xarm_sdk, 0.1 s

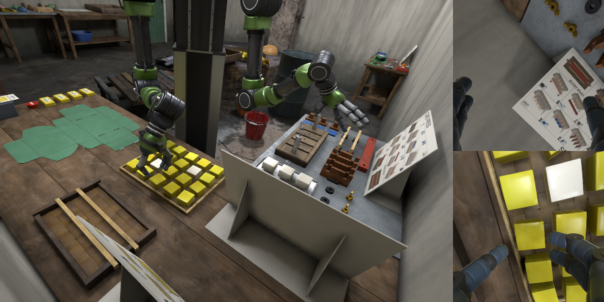R 452 -127 83, 0 1 -100, -70 71 1, 48, tips 0 -33 145, 12 32 146, -12 32 147. L 416 548 287, 61 56 -56, -77 25 -59, 126, tips 0 75 145, 12 -74 147, -12 -74 147. Base. Camera 1061 21 622, -80 12 -58, 7 99 11
right.set_servo_cartesian([451.5, -126.7, 83.0, 179.7, 0.1, -135.3])
right.set_gripper_position(322)
right.move_thumb(0.0, -32.9, 145.4)
right.move_index(11.5, 32.0, 146.5)
right.move_middle(-11.5, 31.8, 146.6)
left.set_servo_cartesian([416.0, 547.8, 286.9, -133.8, 35.7, -76.6])
left.set_gripper_position(850)
left.move_thumb(0.0, 75.2, 145.4)
left.move_index(11.5, -74.0, 146.5)
left.move_middle(-11.5, -74.0, 146.5)
base.move(0.0, 0.0, 0.0)

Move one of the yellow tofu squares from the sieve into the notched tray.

right.set_servo_cartesian([450.9, -126.2, 65.5, 179.7, 0.1, -134.8])
right.set_gripper_position(345)
right.move_thumb(0.0, -34.9, 145.4)
right.move_index(11.5, 32.4, 146.5)
right.move_middle(-11.5, 33.8, 146.6)
left.set_servo_cartesian([415.8, 547.8, 286.9, -133.7, 35.7, -76.6])
left.move_index(11.5, -74.1, 146.5)
left.move_middle(-11.5, -74.1, 146.5)
base.move(-0.1, -0.1, 0.0)
